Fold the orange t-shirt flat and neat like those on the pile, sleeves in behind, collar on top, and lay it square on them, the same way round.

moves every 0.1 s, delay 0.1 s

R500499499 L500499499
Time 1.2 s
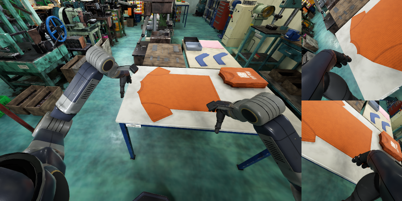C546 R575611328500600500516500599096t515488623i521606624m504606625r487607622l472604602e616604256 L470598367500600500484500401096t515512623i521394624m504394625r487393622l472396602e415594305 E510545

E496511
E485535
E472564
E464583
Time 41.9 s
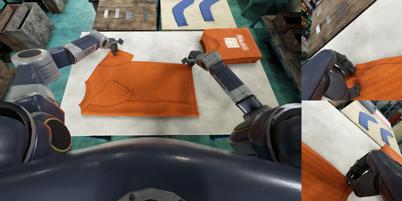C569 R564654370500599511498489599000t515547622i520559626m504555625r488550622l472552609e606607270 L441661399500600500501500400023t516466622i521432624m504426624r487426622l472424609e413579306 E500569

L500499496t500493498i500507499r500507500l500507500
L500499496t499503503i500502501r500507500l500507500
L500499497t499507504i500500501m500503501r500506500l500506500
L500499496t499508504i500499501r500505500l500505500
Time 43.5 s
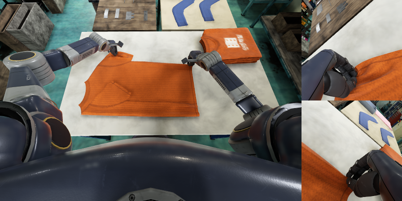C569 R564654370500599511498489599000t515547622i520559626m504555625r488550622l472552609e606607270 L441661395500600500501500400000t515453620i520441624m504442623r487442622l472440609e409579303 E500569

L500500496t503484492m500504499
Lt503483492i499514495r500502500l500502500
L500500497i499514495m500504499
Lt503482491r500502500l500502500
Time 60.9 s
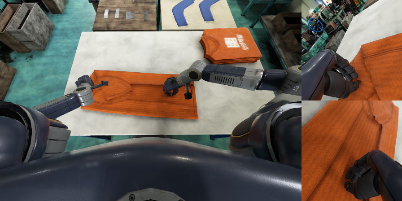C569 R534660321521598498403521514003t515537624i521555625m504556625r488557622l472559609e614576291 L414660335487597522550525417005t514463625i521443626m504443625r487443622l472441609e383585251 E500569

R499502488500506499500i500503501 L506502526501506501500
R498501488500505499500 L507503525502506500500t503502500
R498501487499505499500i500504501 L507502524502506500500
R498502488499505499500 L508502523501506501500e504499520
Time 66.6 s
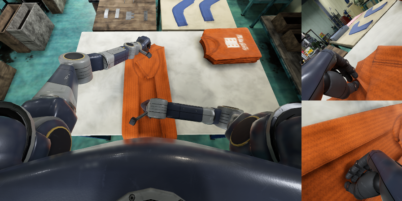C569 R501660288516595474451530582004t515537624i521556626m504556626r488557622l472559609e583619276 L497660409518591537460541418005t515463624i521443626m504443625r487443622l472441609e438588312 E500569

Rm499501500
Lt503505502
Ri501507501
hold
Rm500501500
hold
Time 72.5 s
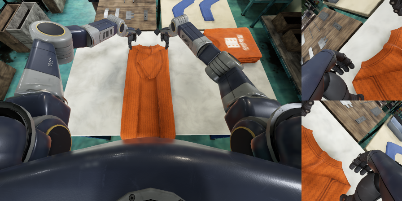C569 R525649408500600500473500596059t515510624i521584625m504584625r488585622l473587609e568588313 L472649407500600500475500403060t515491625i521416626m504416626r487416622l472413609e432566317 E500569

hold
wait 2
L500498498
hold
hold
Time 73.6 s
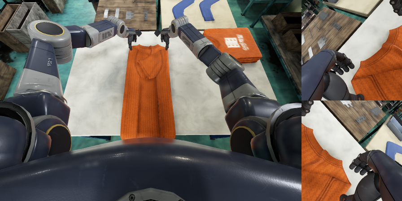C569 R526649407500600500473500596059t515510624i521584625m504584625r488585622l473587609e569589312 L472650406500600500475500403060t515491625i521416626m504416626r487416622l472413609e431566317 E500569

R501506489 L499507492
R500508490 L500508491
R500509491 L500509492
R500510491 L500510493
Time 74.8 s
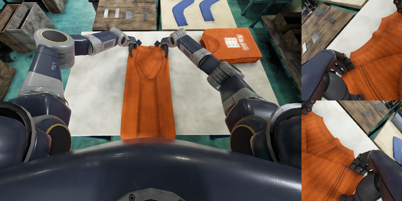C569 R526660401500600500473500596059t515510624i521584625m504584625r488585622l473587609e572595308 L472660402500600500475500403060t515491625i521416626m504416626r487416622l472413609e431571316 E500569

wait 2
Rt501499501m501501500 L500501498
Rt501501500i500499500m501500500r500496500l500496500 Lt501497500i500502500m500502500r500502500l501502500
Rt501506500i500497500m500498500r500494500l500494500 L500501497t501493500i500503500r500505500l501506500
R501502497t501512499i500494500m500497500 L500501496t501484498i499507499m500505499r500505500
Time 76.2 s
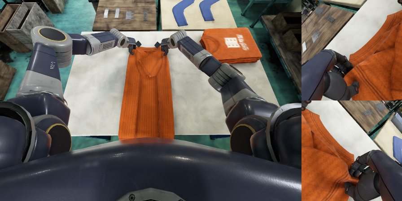C569 R526661399500600501473499596018t516535621i521566624m504571624r488569622l473571609e574596307 L471661400500600500475500403019t516465621i520433624m504429624r487429622l473427609e430570316 E500569

R501501496t499489502i500504501m500501501r500503500l500504500 L500500496t499511502l500501500
R501501496t499492502i500502501m500498500r500501500l500501500 Lt500503501i500502500m500503500r500503500l500503500
R501501496t500493501 L499501496t501495500m500501500r500506500l500506500
R501502495t500498501i500497500m500495500r500497500l500497500 L499501495t501487497i500506499m500502499
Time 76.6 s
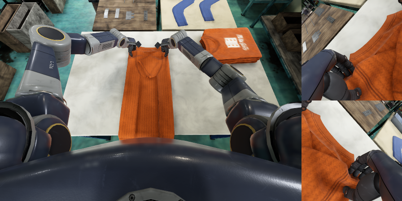C569 R526660398500600501473499596029t515526624i521570625m504571625r488571622l473573609e575597307 L471660399500600500475500403033t515477624i521429625m504429625r487428622l473427609e429569316 E500569

Rt501506499i500496499m500498499r500494500l500494500 Lt502478494i500510498m500505499r500504500l500504500
R501502496t501515497i500493498m500497499l500495500 L500501497t503474491i500514496m500507498r500503500l500502500
R501502496t502525492i500488497m500495498l500496500 L500500496t502479492i499512496m500507498r500503500l500502500
R501501496t502524491i500488497m500494498 Lt501486495i499509498m500506499r500504500l500504500
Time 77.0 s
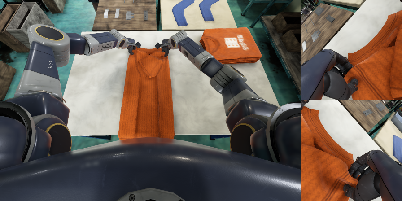C569 R527660398500600500473500596021t515531623i521566624m504568624r488566622l472568609e576597306 L471661398500600500475500403008t516458620i521438624m504433624r487433622l472432609e428568316 E500569

R501500496t502518492i500490497m500494498r500497500l500498500 L499499497i499509498m500505499
Rt501514494i499490497m500494499r500496500l500497500 L499499496t501488495i500510497r500503500l500503500
R501500497i499489497 Lt502486494i500512496m501506498r500504500l500503500
R501500496t501514494i499488496m500494499r500497499l500497500 L500500496l500503500
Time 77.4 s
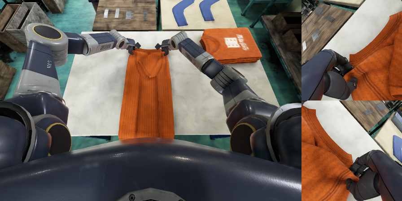C569 R527661396500600501473500596004t517543620i521562624m504564624r488563622l472564609e576598305 L471661397500600500475500403003t516456620i521439624m504437624r487437622l472436609e428567316 E500569

R502501496t502515494i500487496m500494498r500497499 L500500496
R502501497l500498500 L499499496t501485493i500513496m500506498r500503499l500502500
R501500497t501516493i499486496m501494498r500497500l500498500
R501500496m501493498r500497500l500498500 L500500497i499514496
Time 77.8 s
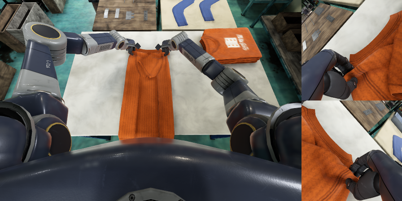C569 R527661396500600501473499596003t517544620i521562625m504562624r487561622l472562609e577598305 L470661396500600500475500403002t517455620i521439624m504438624r487440622l472439609e427567316 E500569

R501501496t501516492i499485495r500497500 L500500496t501484493l500501500
R501501496t502517492r500497500l500499500 L499500496m500506498
Ri500485495l500499500 L499500497i499514495m500507498r500502500l500501500
R501501498m500493498 Lt502483492i500515495r500503500l500501500
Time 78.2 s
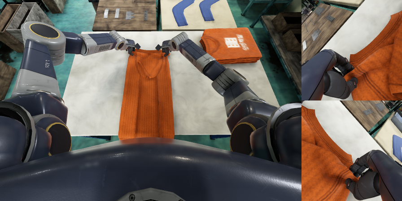C569 R527660395500600501473499596003t517544621i521562625m504561624r487560622l472560609e578599304 L470661396500600500475500403002t517455621i521439625m504438624r487440622l472440609e426566316 E500569

Rt501518492
Ri499484495r500498499l500499500 Ll500501500
Ri499484494r500497499 Lt501482492m500507498
Rt501519491m500493497l500499500 Li498515494
Ri499483494m500492497l500499500 Lt501482491i498516494r501502499l500501500
Lt501481491m501508497
Lr500503499
Rt501520491r501497500
L500500498r500502500
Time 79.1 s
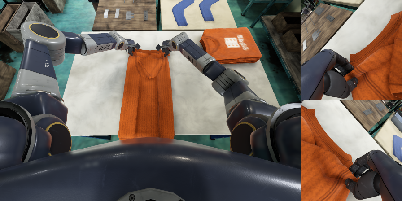C569 R527660395500600501473499596002t517543621i521561626m504560625r487558622l472558609e578599304 L470661396500600500475500403002t517455621i520439625m504439625r487443622l472442609e426566316 E500569

R501498498501500500500l501499500e503498501 L500498497i500517494l501501500e498503498
R500495496502500501500m501492497 L500495496502500500500e494502498
R500492495503500501500i499482493 L500491495504500499500e491497497
R500489494504500501500t501520490r500498499l500499500 L500487494505500499500m500508497r500502499e489494496
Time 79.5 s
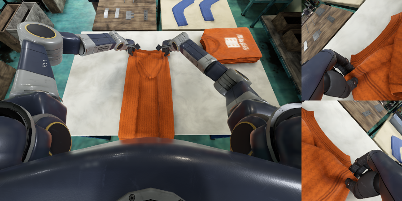C569 R527659394499600502473498596002t517544622i522562626m504560625r488557623l473557609e580599303 L470660395500600501475501403002t517455621i522439625m504439625r487443622l473443609e425566315 E500569

R500485493506500501500 L500485491505500499500e485497494
R499484492506500502500 L500484489506500498500e479503490
R499484491507500502500 L499483489507500498500m500509497
R499483489508500502500 L499484488507500498500t501480490
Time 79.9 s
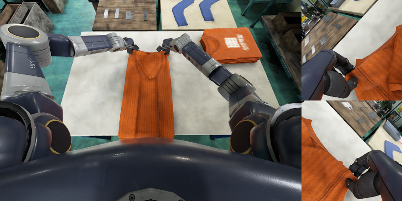C569 R527654392497599510473490596002t517544622i522562626m504560625r488556622l473556609e584601299 L470654392502600510475510404001t517455621i522439626m504439625r487444622l473443609e417565312 E500569

R500482488508500502500 L500483486508500498500l500501500
R500482487508500502500 L500483485509500498500i498517494r500502500
R500483485509500503500 L500483485509500497500
R500484484509500503500 L499484484509500497500m501509496
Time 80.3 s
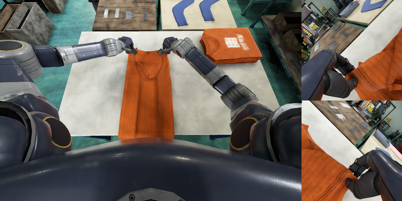C569 R527645387494597524474475593001t518544621i522562626m504560625r488556622l473556609e589606292 L470645387506597524476524406001t517456621i521439626m504440626r487444622l473444609e406570304 E500569

R499485484508500502500 L499485484509500498500t502479490i499518493e484516480
R499486484508500502500 L500486484508500498500e488515482
R500487485507500502500 L500488485507500498500
R500489485507500502500 L500489485507500499500r501502500l500501500
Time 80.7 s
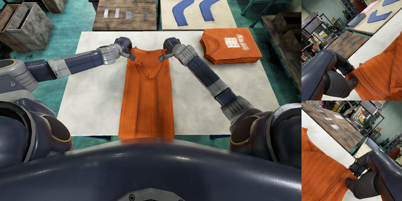C569 R526639381490593536475463589001t518544621i522562626m504560625r488556622l473556609e590613282 L470639381509593536478537410001t517455622i521439626m504440626r487445622l473444609e399577294 E500569

R500491486506500501500e500508483 L500491487506500499500
R500492488505500501500 L500492488505500499500
R500494491504500501500 L500494491504500499500r500501499
R500496493503500501500 L500496493503500499500
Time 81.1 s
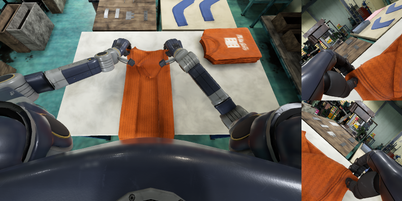C569 R526635376488589544476454586001t518545621i522562626m504560625r488556622l473556609e590617273 L470635376511589544478545413001t517455622i521439626m504440626r488446622l473445609e396584287 E500569

R501497496 L500497496
hold
hold
hold
hold
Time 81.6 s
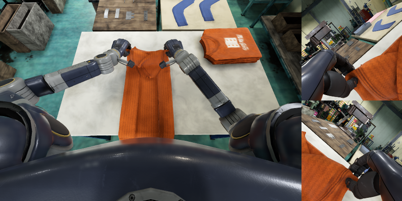C569 R526634375487588546476453585001t518545621i522562626m504560625r488556622l473556609e589619271 L470634375511588545479547414001t517455622i521439626m504440626r487446622l473445609e395586284 E500569

hold
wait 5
B495500500
B485500500
B471500500
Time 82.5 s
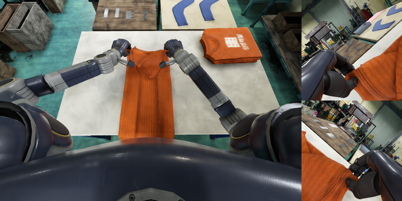C569 R527634374488588545476453585001t518545621i522562626m504560625r488556622l473556609e589619270 L470634374511589545479546414001t517455622i521439626m504440626r487446622l473445609e395586284 E500569

B458500500
B449500499
B443500499
B440500500
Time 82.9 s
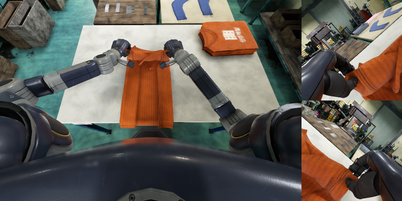C569 R527633374488588546476453585001t518545621i522562626m504560625r488556622l473556609e589619273 L470633374511588546479547414001t517455622i521439626m504440626r487446622l473445609e394586287 E500569

B441500500
B446500500
B453500500
B464500499
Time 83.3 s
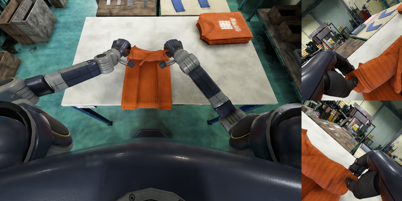C569 R526634375488588546476453585001t518545621i522562626m504560625r488556622l473556609e589619274 L470634375511588546479547414001t517455622i521439626m504440626r487446622l473445609e395586288 E500569

B476500499
hold
hold
hold
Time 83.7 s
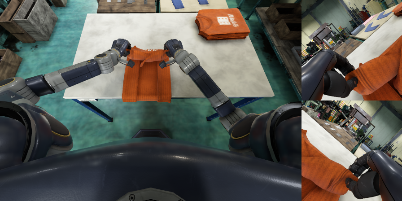C569 R526633376488588546476452585001t518545621i522562626m504560625r488556622l473556609e589619273 L470633376511588546479547414001t517455622i521439626m504440626r487446622l473445609e395586286 E500569

R500500500
hold
hold
hold
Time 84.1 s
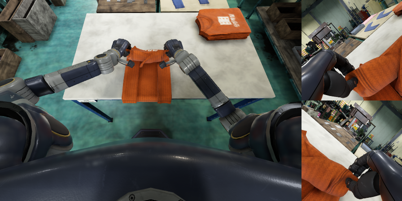C569 R526634375488588546476453585001t518545621i522562626m504560625r488556622l473556609e589619271 L470634375511588545479547414001t517455622i521439626m504440626r487446622l473445609e395586284 E500569

hold
hold
hold
hold
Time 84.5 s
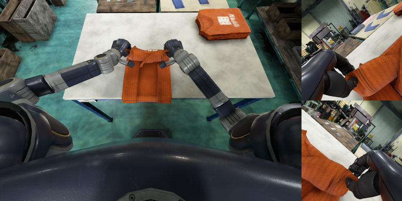C569 R526634375488588545476453585001t518545621i522562626m504560625r488556622l473556609e589619271 L470634375511588545479547414001t517455622i521439626m504440626r487446622l473445609e395586284 E500569

hold
B492500500
B478500500
B463500500
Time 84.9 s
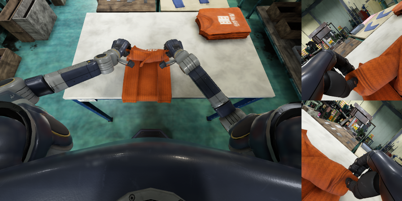C569 R526634374488588545476453585001t518545621i522562626m504560625r488556622l473556609e589619270 L470634374511589545479546414001t517455622i521439626m504440626r487446622l473445609e395586283 E500569

B453500500
B448500500
B449500500
B457500500
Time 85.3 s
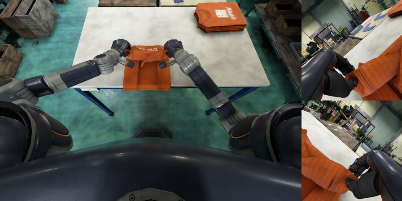C569 R526633375488588546476452585001t518545621i522562626m504560625r488556622l473556609e589619274 L470633375511588546479547414001t517455622i521439626m504440626r487446622l473445609e395586288 E500569

B471500500
B487500500
hold
hold
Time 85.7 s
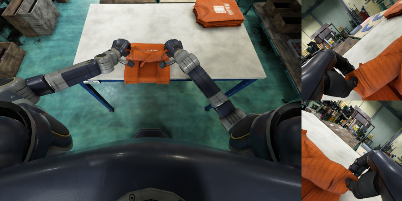C569 R526633376488588546476452585001t518545621i522562626m504560625r488556622l473556609e589619273 L470633376511588546479547414001t517455622i521439626m504440626r487446622l473445609e395586286 E500569

hold
hold
hold
hold
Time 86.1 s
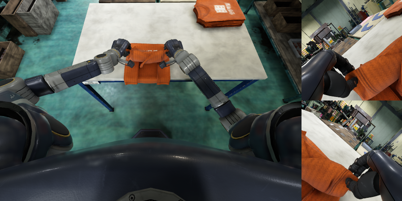C569 R526634375488588546476453585001t518545621i522562626m504560625r488556622l473556609e589619270 L470634375511588545479547414001t517455622i521439626m504440626r487446622l473445609e395586284 E500569

hold
hold
hold
hold
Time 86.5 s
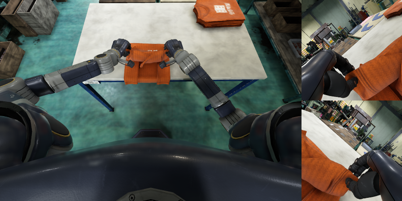C569 R526634375488588545476453585001t518545621i522562626m504560625r488556622l473556609e589619271 L470634375511588545479547414001t517455622i521439626m504440626r487446622l473445609e395586284 E500569

hold
hold
hold
hold
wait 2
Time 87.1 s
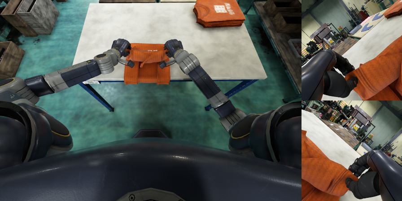C569 R526634375488588545476453585001t518545621i522562626m504560625r488556622l473556609e589619271 L470634375511588545479547414001t517455622i521439626m504440626r487446622l473445609e395586284 E500569

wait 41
Le501504499
Le504516492
Le507526486
Le510529484
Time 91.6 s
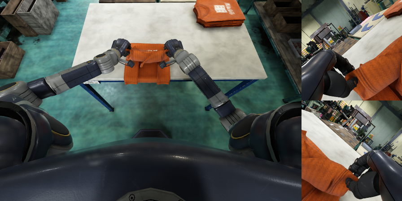C569 R526634375488588545476453585001t518545621i522562626m504560625r488556622l473556609e589619271 L470634375511588545479547414001t517455622i521439626m504440626r487446622l473445609e395589282 E500569

Le513530483
Le515529484
L500500499e517528485
Le519526485
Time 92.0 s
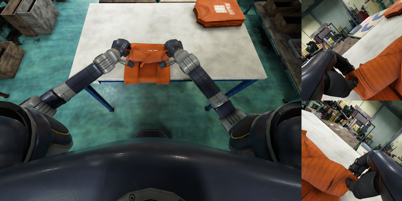C569 R526634375488588545476453585001t518545621i522562626m504560625r488556622l473556609e589619271 L470634375511588545479547414001t517455622i521439626m504440626r487446622l473445609e401602275 E500569

Le521525485
Le523524486
Le524522487
Le525520488
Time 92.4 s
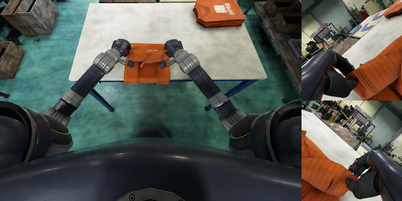C569 R526634375488588545476453585001t518545621i522562626m504560625r488556622l473556609e589619271 L470634375511588545479547414001t517455622i521439626m504440626r487446622l473445609e410613268 E500569

Le526519489
Le527517490
Le527514492
Le526512493
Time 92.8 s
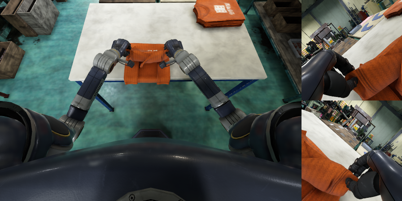C569 R526634375488588545476453585001t518545621i522562626m504560625r488556622l473556609e589619271 L470634375511588545479547414001t517455622i521439626m504440626r487446622l473445609e421622263 E500569

Le525510494
Le523508495
Le521506496
Re493505497 L500500498
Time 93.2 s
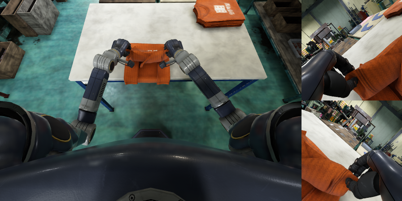C569 R526634375488588546476453585001t518545621i522562626m504560625r488556622l473556609e589619271 L470634375511588545479547414001t517455622i521439626m504440626r487446622l473445609e432626260 E500569

Re483511492
Re479513491
Re478511491
Re479510492
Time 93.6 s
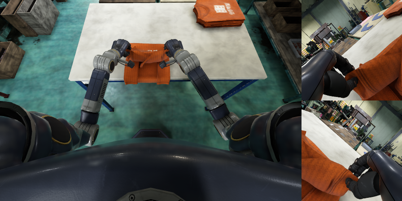C569 R526634375487588545476453585001t518545621i522562626m504560625r488556622l473556609e583622268 L470634375511588546479547414001t517455622i521439626m504440626r487446622l473445609e435627259 E500569

Re480508493
Re481507494
Re482506494
R500501498501500500500 L500501498501500500500
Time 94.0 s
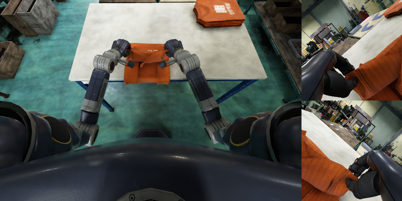C569 R526634375488588545476453585001t518545621i522562626m504560625r488556622l473556609e574626264 L470634375511588546479547414001t517455622i521439626m504440626r487446622l473445609e435627259 E500569

R500504497503500501500 L500503497502500499500
R501506496504500501500 L500506496503500499500
R500508495504500501500 L500508495504500499500
R500510494505500502500 L500510493505500499500
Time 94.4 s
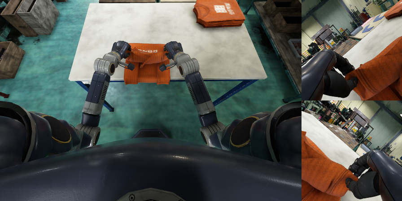C569 R526636374487586549476449583001t518545621i522562626m504560625r488556622l473556609e570628260 L470636374512587549479550416001t517455622i521439626m504439626r487446622l473445609e437628257 E500569

R500511493506500502500 L499511493506500499500
R500511491507499502500 L499512492507500498500
R500512490507499502500 L499512490507501498500
R500513490507500502500 L499512489508501498500
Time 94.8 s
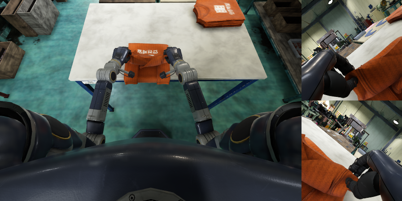C569 R526641371484581556477441578001t518545621i522562626m504560625r488556622l473556609e565630251 L470641371514581556480558421001t517455622i521439626m504439626r487446622l473445609e443630248 E500569

R499512489508500502500 L499512489508500498500
R499509490508500502500 L499510490507500498500
R500507492506500501500 L499508492506500499500
R500507492505500501500 L499507493505500499500
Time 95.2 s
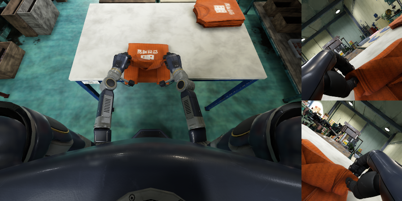C569 R526645368481574565480432571001t518545621i522562626m504560625r488556622l473556609e556630241 L469645368517574565482567428001t517455622i521439626m504439626r487446622l473445609e454630240 E500569

R500507492505499501500 L500506492505500499500
R501507491505500501500 L500506491506500499500
R501506491505500501500 L500506491505500499500
R500506491505500501500 L499506491505500499500e507498494
